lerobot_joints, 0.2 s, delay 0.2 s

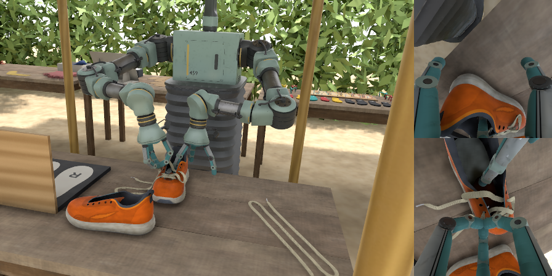R joints 72 27 -85 94 107 -90 51, 499 -49 81, -2 25 -97, 75 65 16, 0, tips 0 -7 134, 6 4 134, -5 3 135. L joints 63 22 -89 119 95 -111 32, 371 36 40, 7 -5 -100, 17 98 -4, 142, tips 0 82 147, 71 -41 147, -70 -41 147. Torso joints 393. Base. Camera 1478 313 535, -93 -19 -32, -22 97 5
{"right_j1.pos": 72.2, "right_j2.pos": 26.6, "right_j3.pos": -84.8, "right_j4.pos": 94.3, "right_j5.pos": 106.9, "right_j6.pos": -89.6, "right_j7.pos": 50.8, "right_grip.pos": 0, "right_thumb_x.pos": 0.0, "right_thumb_y.pos": -6.5, "right_thumb_z.pos": 134.1, "right_index_x.pos": 6.3, "right_index_y.pos": 4.0, "right_index_z.pos": 134.0, "right_middle_x.pos": -4.6, "right_middle_y.pos": 3.5, "right_middle_z.pos": 134.6, "left_j1.pos": 63.1, "left_j2.pos": 22.4, "left_j3.pos": -89.1, "left_j4.pos": 119.4, "left_j5.pos": 95.4, "left_j6.pos": -111.2, "left_j7.pos": 31.9, "left_grip.pos": 100, "left_thumb_x.pos": 0.0, "left_thumb_y.pos": 82.1, "left_thumb_z.pos": 146.5, "left_index_x.pos": 71.2, "left_index_y.pos": -40.8, "left_index_z.pos": 147.0, "left_middle_x.pos": -70.5, "left_middle_y.pos": -41.1, "left_middle_z.pos": 146.9, "t1.pos": 392.8, "forward.pos": 0.0, "left.pos": 0.0, "turn_left.pos": 0.0}

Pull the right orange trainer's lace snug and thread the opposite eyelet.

{"right_j1.pos": 68.9, "right_j2.pos": 29.5, "right_j3.pos": -81.8, "right_j4.pos": 96.5, "right_j5.pos": 104.1, "right_j6.pos": -84.7, "right_j7.pos": 47.8, "right_grip.pos": 0, "right_thumb_x.pos": 0.0, "right_thumb_y.pos": -0.4, "right_thumb_z.pos": 129.7, "right_index_x.pos": -1.6, "right_index_y.pos": -0.7, "right_index_z.pos": 128.2, "right_middle_x.pos": 3.1, "right_middle_y.pos": -1.3, "right_middle_z.pos": 128.1, "left_j1.pos": 63.1, "left_j2.pos": 22.3, "left_j3.pos": -89.1, "left_j4.pos": 119.1, "left_j5.pos": 95.5, "left_j6.pos": -111.1, "left_j7.pos": 31.8, "left_grip.pos": 100, "left_thumb_x.pos": 0.0, "left_thumb_y.pos": 82.1, "left_thumb_z.pos": 146.1, "left_index_x.pos": 71.1, "left_index_y.pos": -40.7, "left_index_z.pos": 147.0, "left_middle_x.pos": -72.5, "left_middle_y.pos": -41.0, "left_middle_z.pos": 146.0, "t1.pos": 392.8, "forward.pos": -0.2, "left.pos": 0.0, "turn_left.pos": 0.0}
